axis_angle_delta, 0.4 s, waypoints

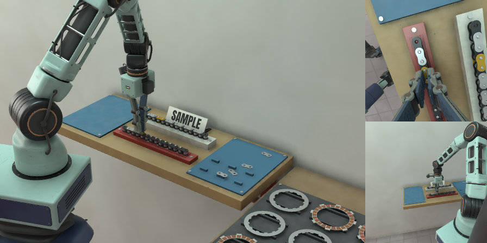R 454 -116 935, 0 0 -100, 93 -37 0, 8. Base. Camera -1154 -693 1846, 85 23 -47, 26 -97 0

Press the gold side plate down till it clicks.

position: 0.0 0.0 -1.0; gripper: 0.9
base: 0.0 0.0 0.0
